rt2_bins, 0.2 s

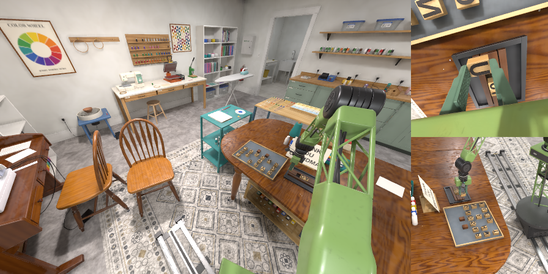R 922 -110 69, 0 0 -100, 92 -38 0, 35. Base. Camera 21 228 878, 75 31 -59, 38 -93 0

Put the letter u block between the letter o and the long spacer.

0 126 99 124 128 128 128 201 128 128 128
